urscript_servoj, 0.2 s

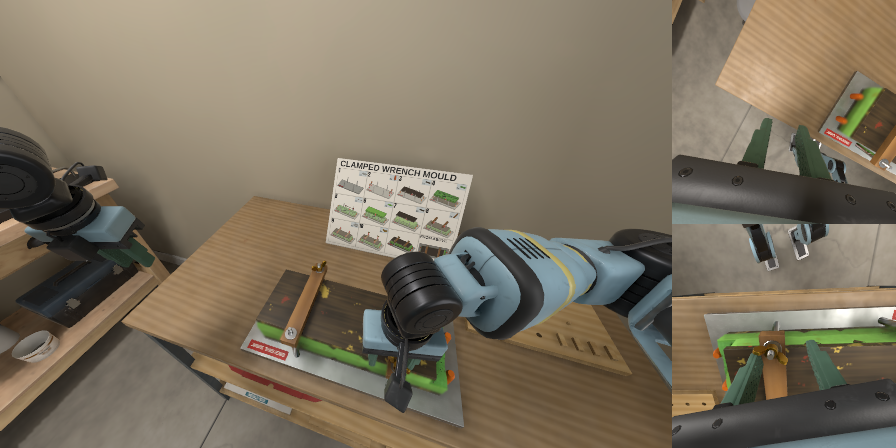R joints 98 32 -89 133 82 -93 -73, 303 -96 146, 0 -1 -100, 10 99 -1, 54. L joints 98 74 -64 121 87 -97 46, 425 367 269, 21 0 -98, 1 -100 0, 30. Torso joints 473. Base. Head 0 40. Camera 154 0 582, 77 0 -64, 0 -100 0
servoj([1.7159, 0.5568, -1.5544, 2.3257, 1.4265, -1.6192, -1.2751]) # right
rq_move(131) # right
servoj([1.7165, 1.2829, -1.1245, 2.1065, 1.5209, -1.6995, 0.8015]) # left
rq_move(186) # left
set_torso([0.473])
set_base([0.000, 0.000, 0.0000])
set_head([0.0014, 0.6988])

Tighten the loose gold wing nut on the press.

servoj([1.7032, 0.6033, -1.5648, 2.3623, 1.4041, -1.6106, -1.2865]) # right
rq_move(202) # right
servoj([1.7165, 1.2816, -1.1247, 2.1053, 1.5202, -1.7002, 0.8014]) # left
set_base([0.000, 0.000, -0.0005])
